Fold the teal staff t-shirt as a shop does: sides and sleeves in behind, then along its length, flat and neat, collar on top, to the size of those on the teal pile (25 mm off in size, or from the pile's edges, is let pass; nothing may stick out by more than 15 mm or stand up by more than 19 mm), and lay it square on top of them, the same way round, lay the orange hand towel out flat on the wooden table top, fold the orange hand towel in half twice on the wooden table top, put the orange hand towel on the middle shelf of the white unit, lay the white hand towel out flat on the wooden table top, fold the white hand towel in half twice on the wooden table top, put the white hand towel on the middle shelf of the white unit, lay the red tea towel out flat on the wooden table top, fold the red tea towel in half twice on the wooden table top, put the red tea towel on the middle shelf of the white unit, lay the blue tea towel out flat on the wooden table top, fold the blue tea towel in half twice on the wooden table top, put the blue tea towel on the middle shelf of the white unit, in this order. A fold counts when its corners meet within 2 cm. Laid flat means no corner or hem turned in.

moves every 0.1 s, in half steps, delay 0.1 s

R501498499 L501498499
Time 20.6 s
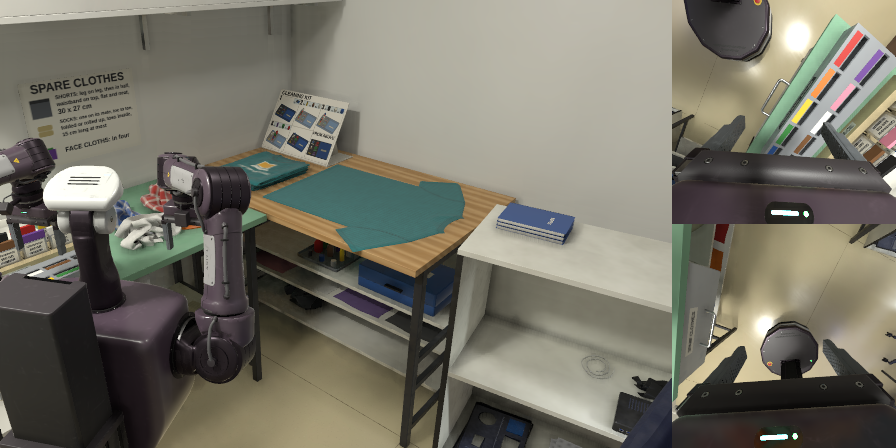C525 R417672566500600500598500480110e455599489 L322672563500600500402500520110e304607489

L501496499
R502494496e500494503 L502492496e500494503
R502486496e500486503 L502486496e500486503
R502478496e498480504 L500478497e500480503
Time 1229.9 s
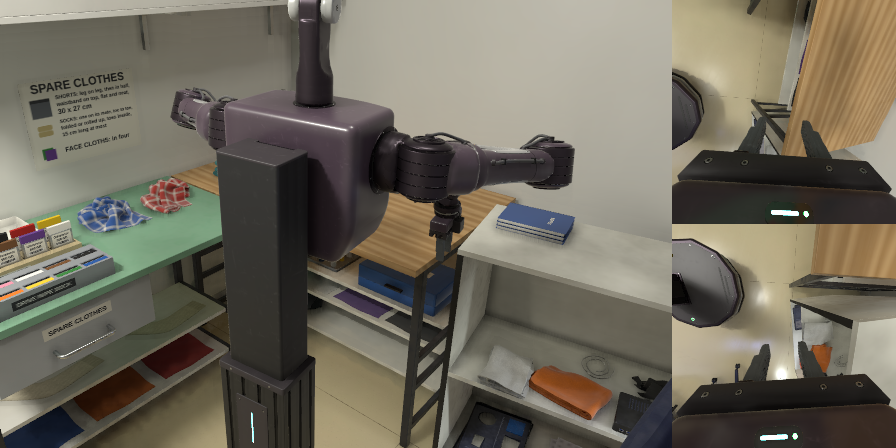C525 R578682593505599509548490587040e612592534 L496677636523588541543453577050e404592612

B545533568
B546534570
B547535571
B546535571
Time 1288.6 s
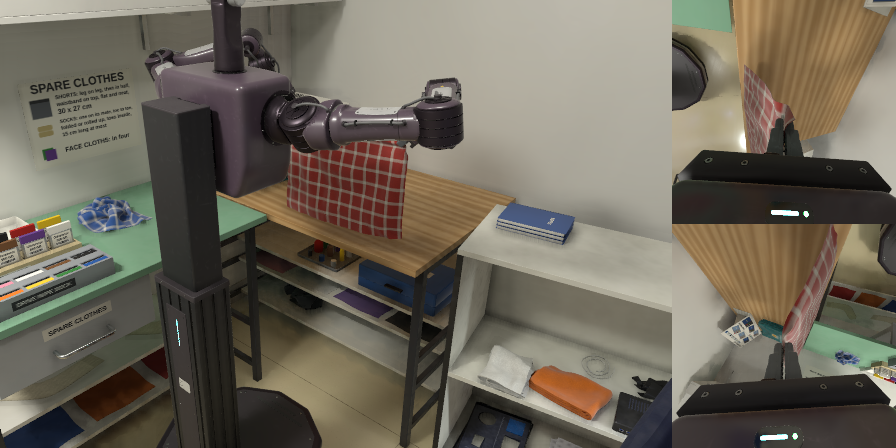C525 R560622650462564567445542428003e561574527 L477626712541589521554458573002e376581697

B549498505
B547498505
B545499504
B542499503
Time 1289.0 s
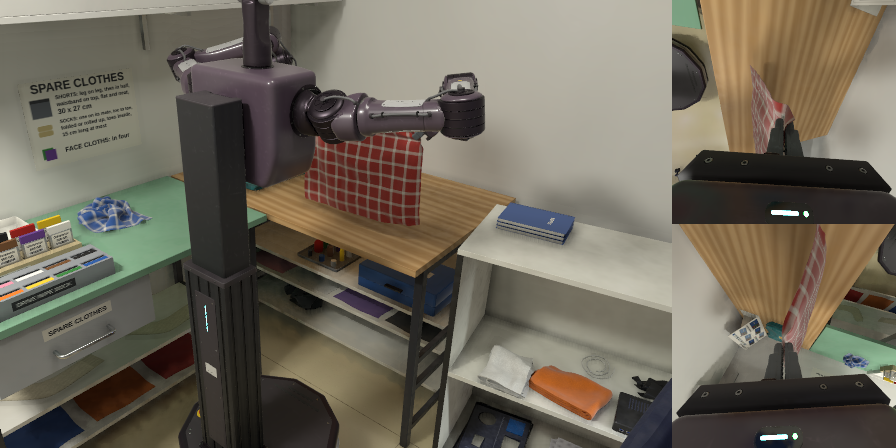C525 R571622666461564566446542427003e576574544 L488626727541589521553458573002e388581712

B537499503
B531499503
B525499502
B519499502
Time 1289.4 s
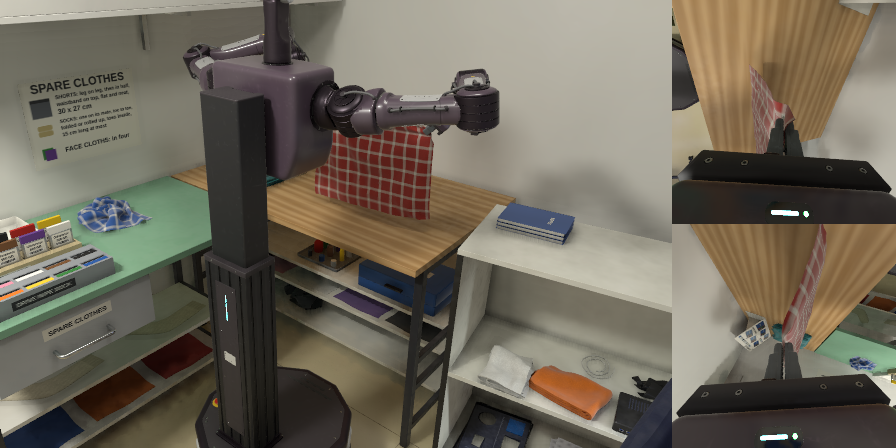C525 R581622678460564566447542427003e585574556 L496626739541589521553458574002e396581723

B512500501
hold
hold
hold
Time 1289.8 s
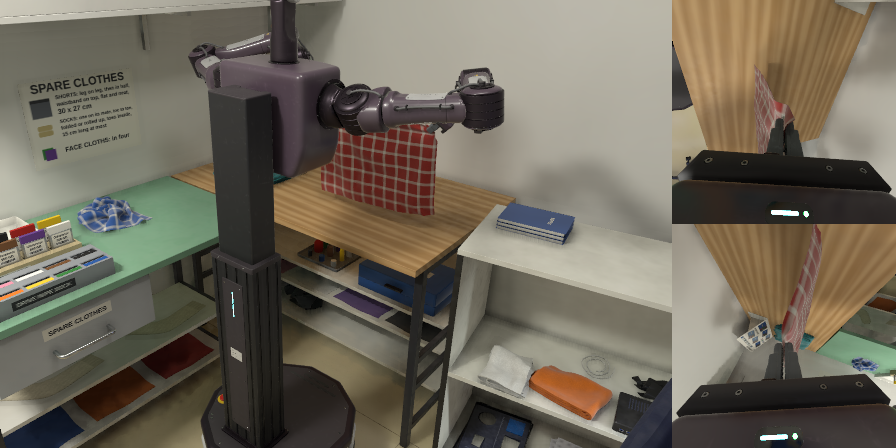C525 R581622680460564566447543427003e587574559 L497626740541589522553458574002e398581725

hold
hold
R501500501
hold
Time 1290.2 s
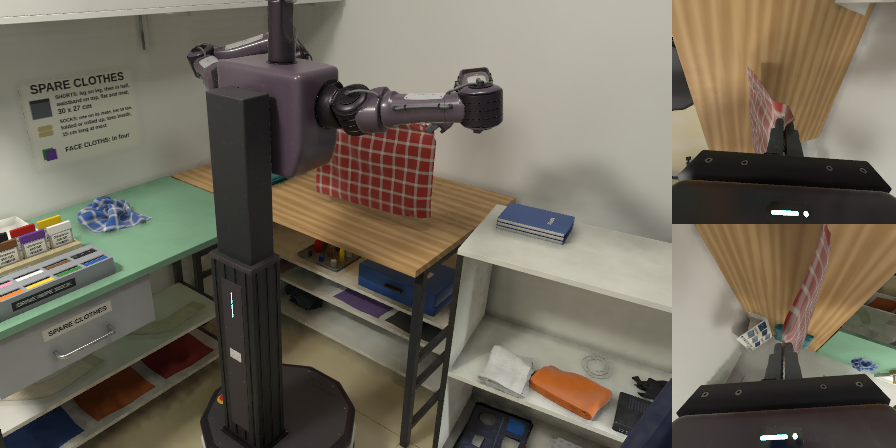C525 R582622680460564566447542426003e587574559 L497626740541589522553458574002e398581725

hold
hold
hold
hold
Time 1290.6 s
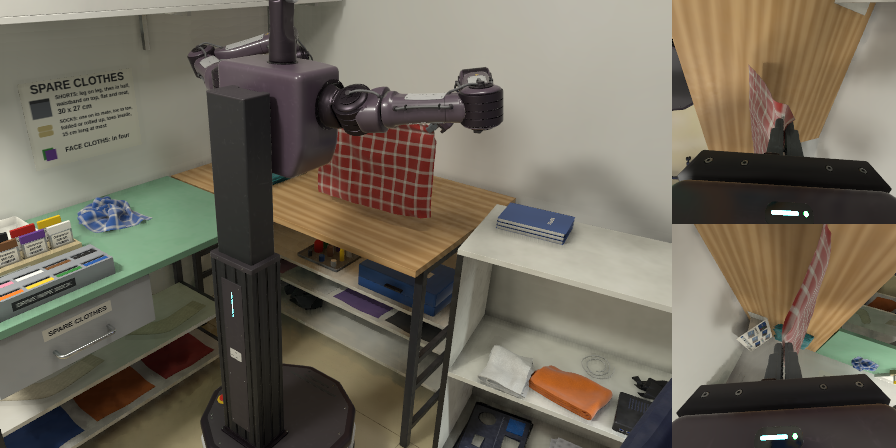C525 R581622680460564566447543427003e587574559 L497626740541589522553458574002e398581725

hold
hold
hold
hold
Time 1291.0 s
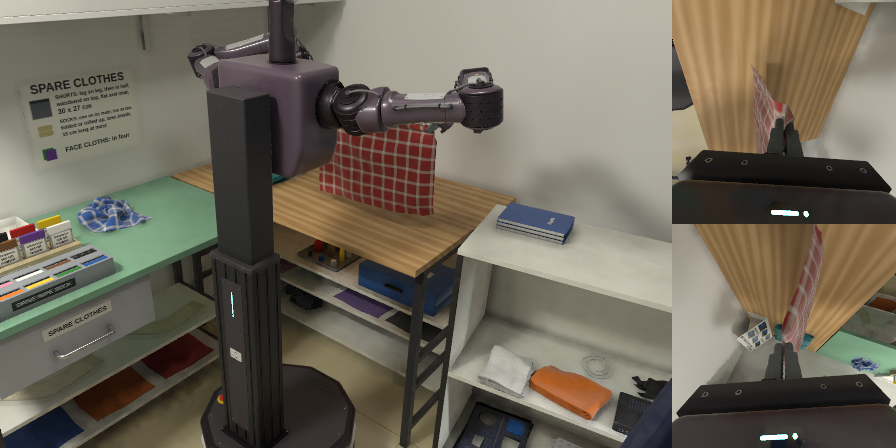C525 R582622680460564566447542427003e587574559 L497626740541589522553458574002e398581725

hold
hold
hold
R502500506 L504498507
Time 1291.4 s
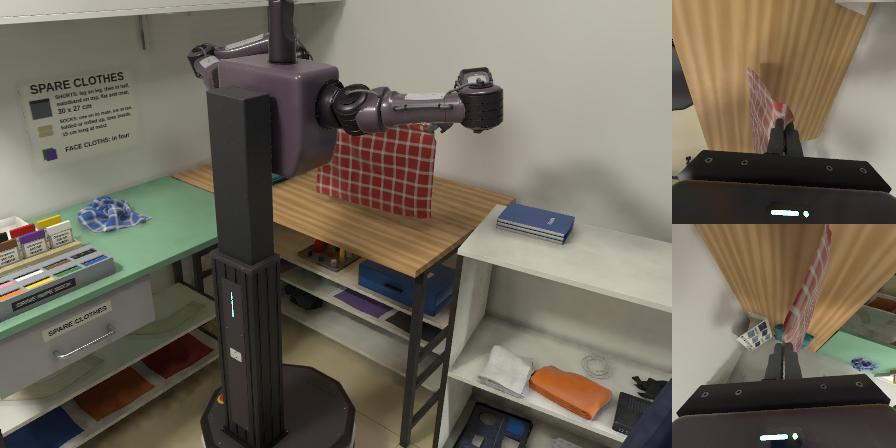C525 R581622680460564566447542427003e587574559 L497626740541589522553458574002e398581725

R508500515 L512498519500502500500e514494506
R516500524500502500500 L522502531e521484508
R519500531500504500500 L529502541500502500500e529486512
R522500534 L531502544501504499500e531484510
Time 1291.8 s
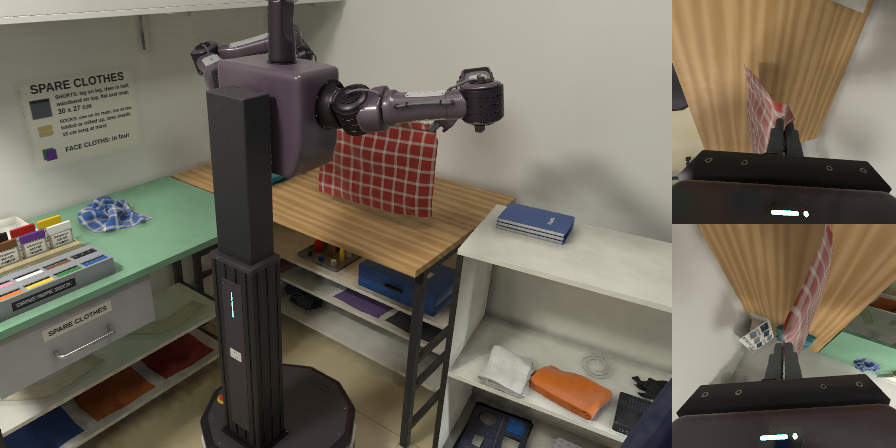C525 R585622685461564566446542427003e589571564 L502626747541589521554458573002e402579727

R522502534500502500500 L530504543e529480509
R522502534500504500500 L529502541501502499500e532482509
R525502534 L529502541501504499500e535486509
R525502534 L529504541e539496511
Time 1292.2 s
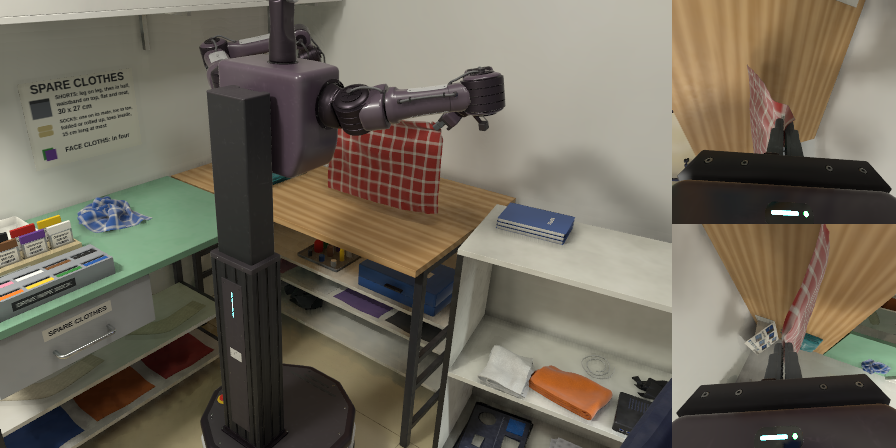C525 R590623693462564567445542428003e591569572 L509628757542589520556458572002e408575729

R525504537500502500500 L529504541500502500500e542498511
R526506538 L532506542
R529508539 L532506542
R529508539 L530510540
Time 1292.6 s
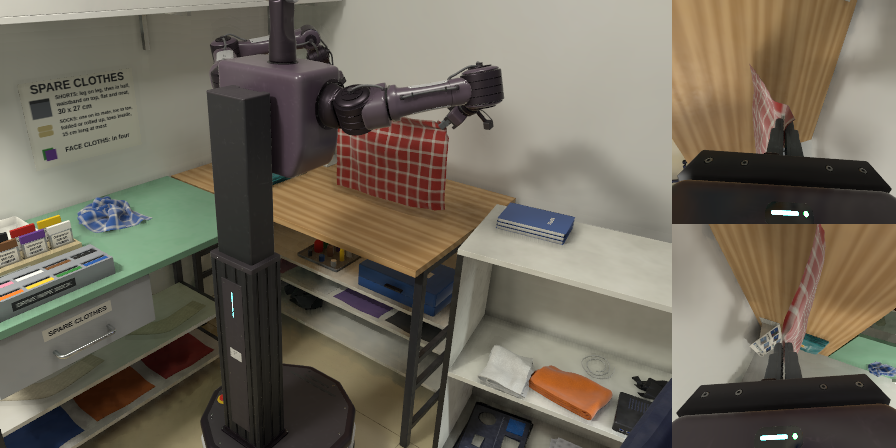C525 R598625703462564567444542428003e592567583 L517630767542589519556458571002e417574731

R529510539 L530510540
R529512539 L529512539
R530512540 L529512539
R532514542 L530514540
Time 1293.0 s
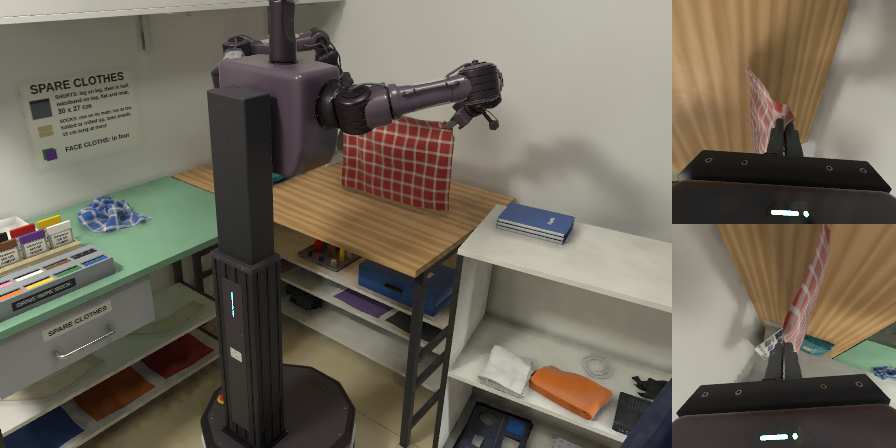C525 R604628711462564567444542428003e592568594 L524632776542589519556458571002e427575732

R530514540 L529516539
R526512533 L522514531
R517508522 L516506521
R506502510 L505500509
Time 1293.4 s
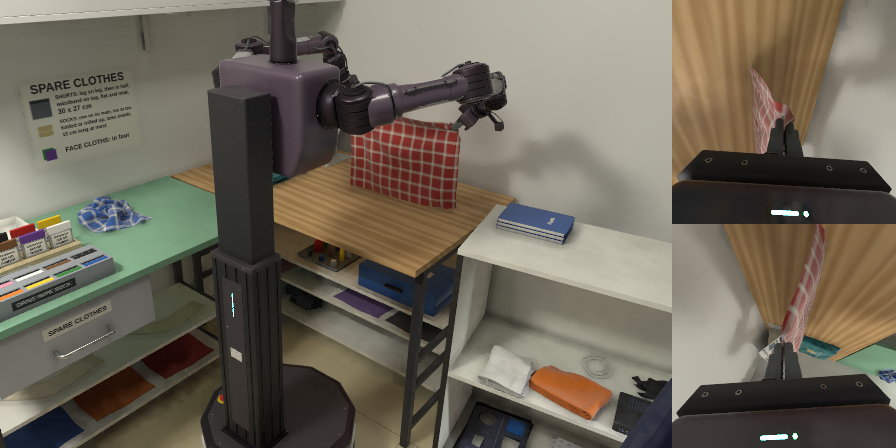C525 R610631719462564567444541428003e591571605 L529636783542589519556458571002e435576732

hold
hold
hold
hold
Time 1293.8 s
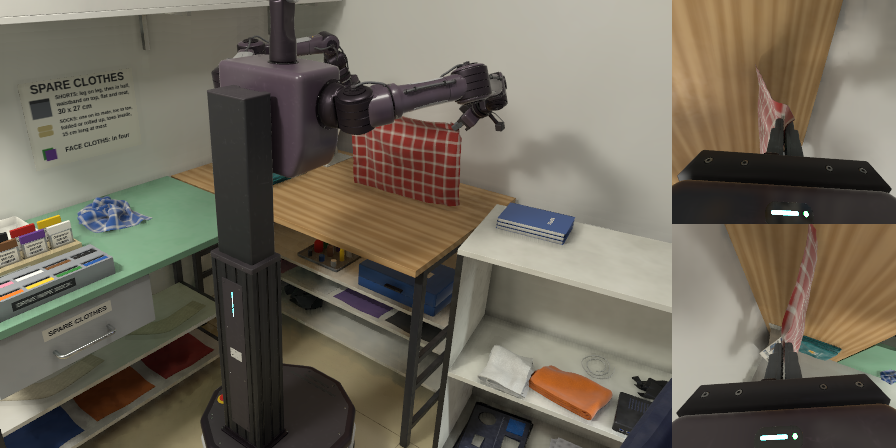C525 R610631720462564567444542429003e591571605 L529635783542589519556458571002e436576732

hold
L499500499
hold
hold
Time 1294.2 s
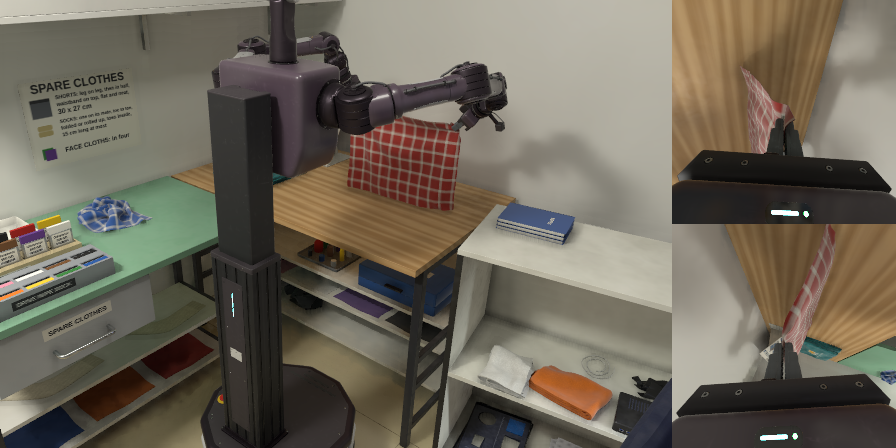C525 R610631720462564567444542429003e591571606 L530636784542589519556458571002e436576732

hold
hold
hold
hold
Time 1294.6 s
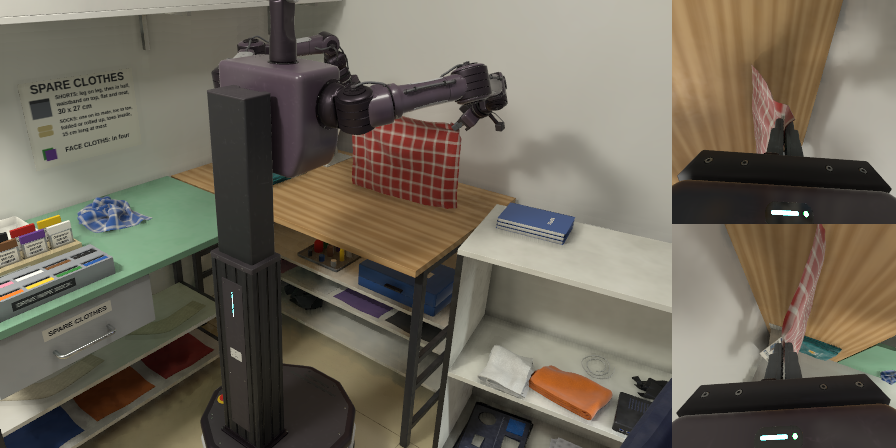C525 R610631720462564567444542429003e591571605 L529636783542589519556458571002e436576732

hold
hold
hold
hold
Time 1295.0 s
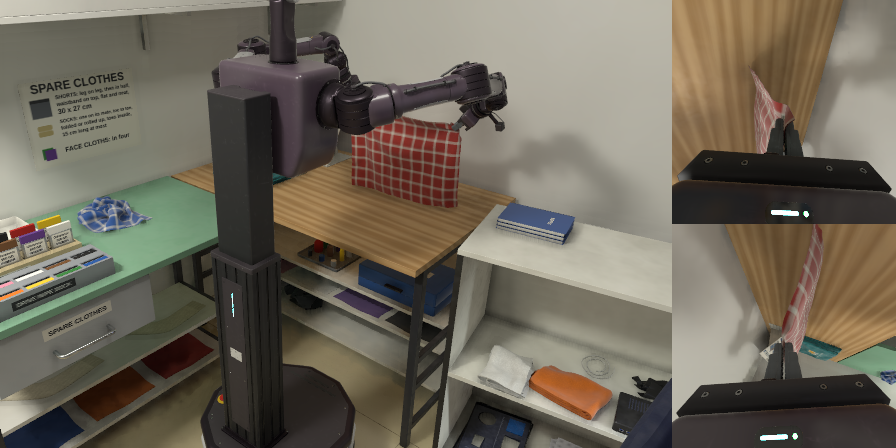C525 R610631720462564567444542429003e591571605 L530636783542589519556458571002e436576732

hold
hold
hold
hold
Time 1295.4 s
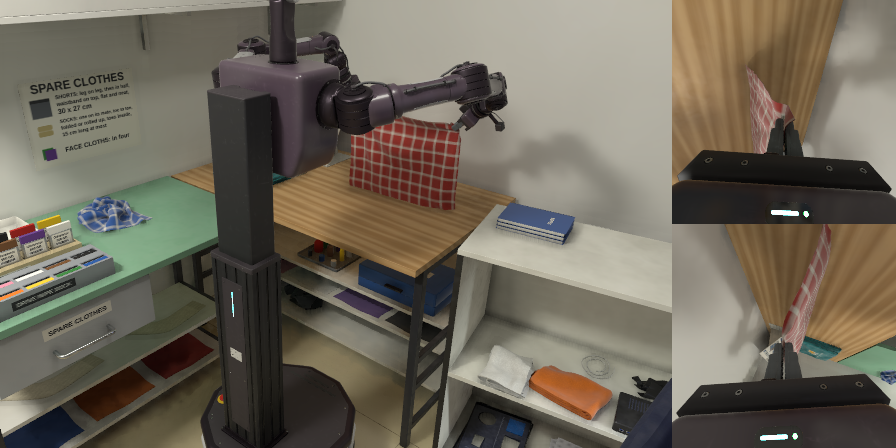C525 R610631720462564567444542429003e591571605 L530636783542589519556458571002e436576732

hold
R492504488 L491504490
R484510479 L486510481
R478518472 L478518472
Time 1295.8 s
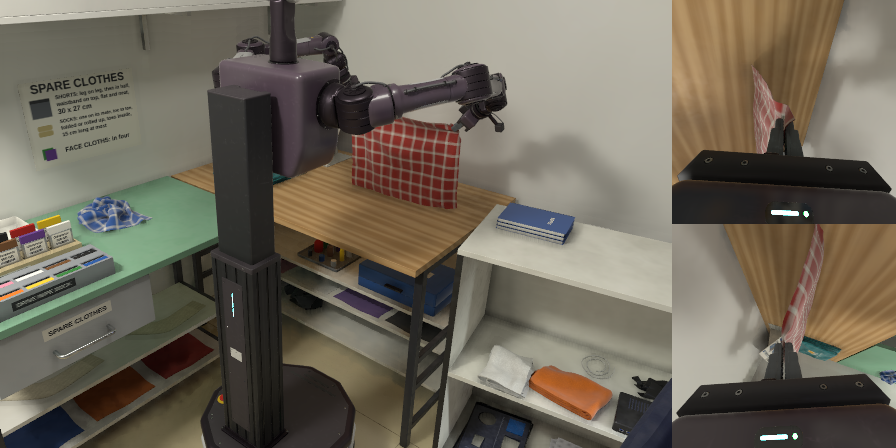C525 R609633718462564567444542429003e592571603 L528637782542589520556458571002e433577732

R472522466 L471524464
R471528461 L468528461
R470528463 L471526461
R470528463 L471528464e469510498
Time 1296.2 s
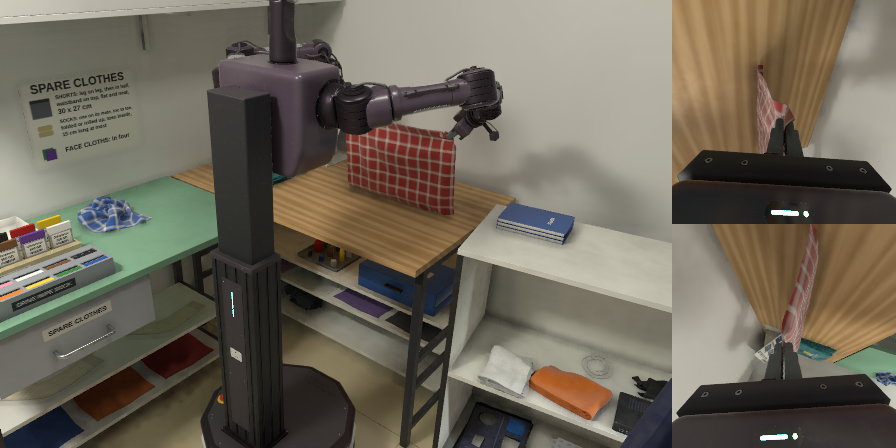C525 R603639710463564567444542429003e593573594 L522643774542589520556458571002e424580732

R472528463 L471528464e468508497
R472528463 L471530464
R471530464 L472530466
R474532467500502500500 L474532467
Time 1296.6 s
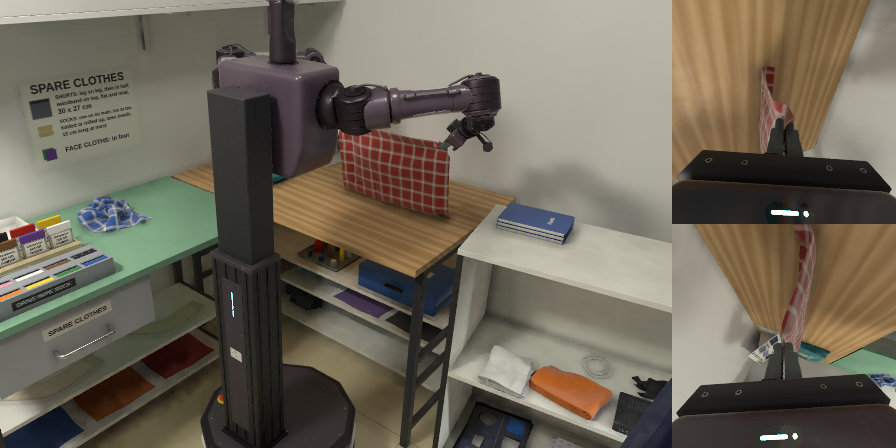C525 R597645703463564567444542429003e594575586 L516650767542589520556458571002e416583731

R475534469 L474536467
R475534469500502500500 L475536469
R475536469500504500500 L476536470
R476538470e499508487 L476538470
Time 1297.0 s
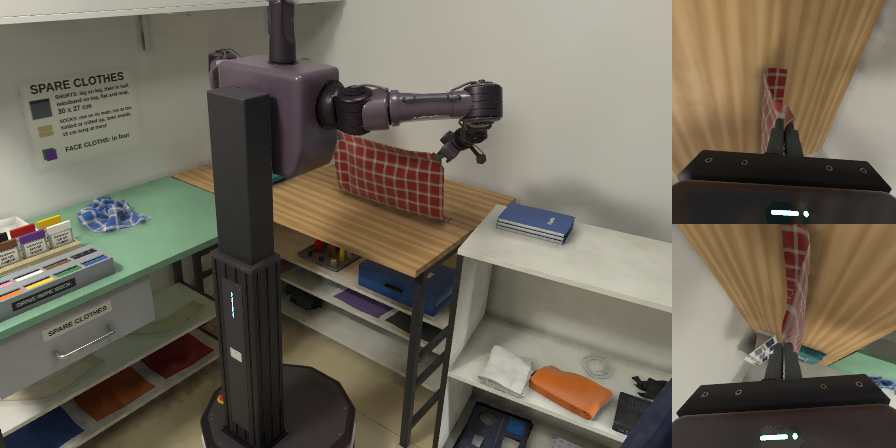C525 R592653696464564568442542430003e593578580 L511658760542589519556458571002e410586730

R476538470500502500500 L476538470
R478536472500504500500 L476538470
R476538470 L475536472
R476536470500502500500 L476536470
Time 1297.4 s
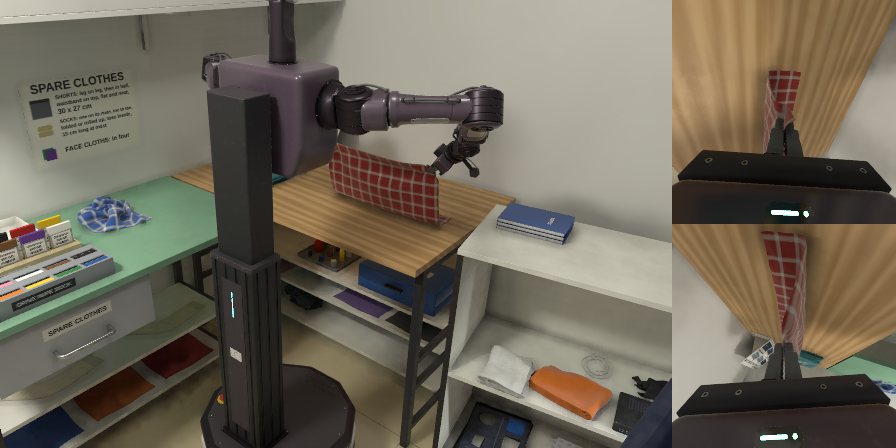C525 R586663689466564569440542431003e593581576 L506667753542589520556458571002e405589728

R476536470500504500500e498522483 L476536470
R476538467e497526481 L476536470
R476536467500502500500 L476536470
R476536470501504499500 L476536470501500499500
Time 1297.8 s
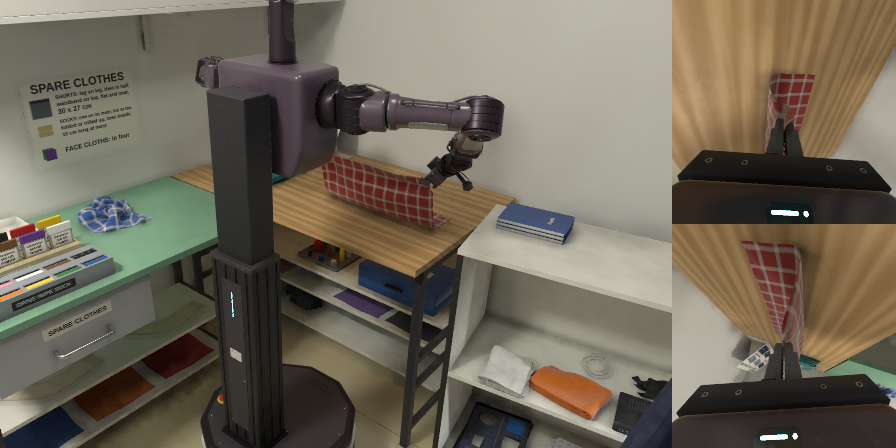C525 R582671684467564569439542433003e592585571 L501675748542589519556458571002e401591726

R476538470 L476536470
R476536470500502500500 L476536470
R476536470500504500500 L475536472
R476536470e495520488 L475536469501500499500
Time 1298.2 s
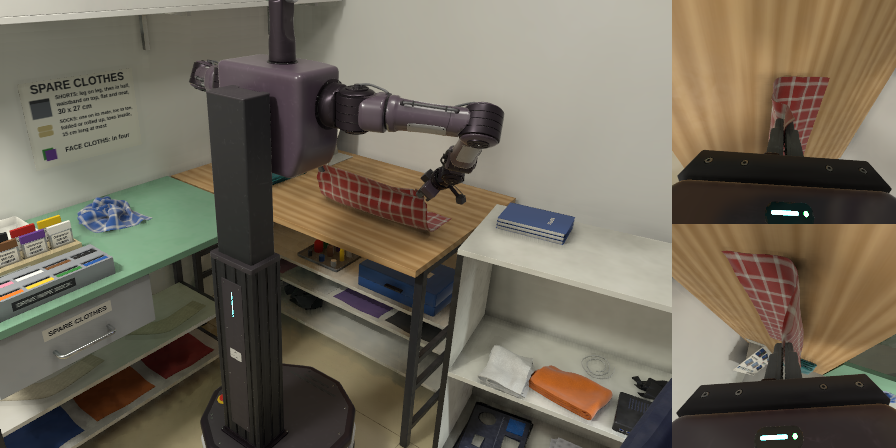C525 R576680677469564571437542435003e591588567 L496684741542588520556457571002e397594724

R475536469500502500500 L475534469
R475536469500504500500 L475534469
R478536469 L476534470
R475534469500504500500 L475536469501500499500
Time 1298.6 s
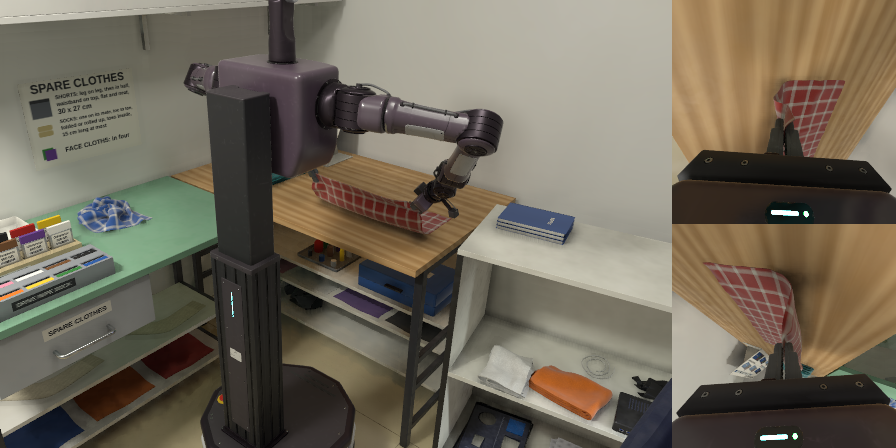C525 R572687671471564571436542436003e590591565 L491691735542588521556457571002e393596722

R475534469 L475536469
R475534469500504500500 L475532469
R475534469 L475532469501502499500
R475534469500502500500e495518494 L473532470503502497500e493504495
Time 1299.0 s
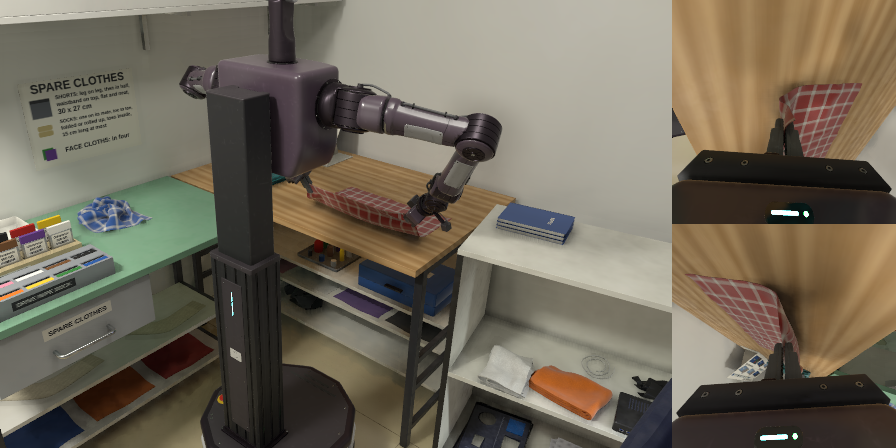C525 R566696664473564572434542437003e589594563 L485700727543588521556455570002e390598720

R474534467500504500500 L472534469503500497500
R475534466 L475530469
R475532469500504500500 L474530467501500499500
R479526473 L479524473
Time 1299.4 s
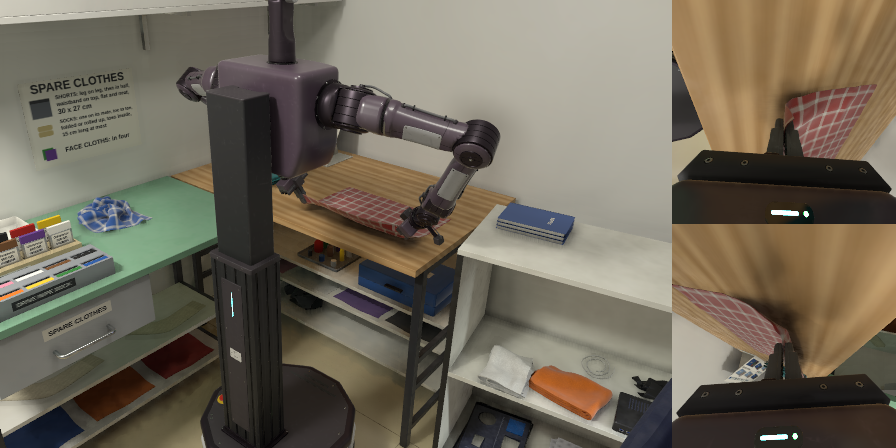C525 R561704657474564572432542439003e588598562 L480707721544587523555454570002e389599718

R486516481 L486518481501500499500
R494508490 L492508491
L496502496
hold
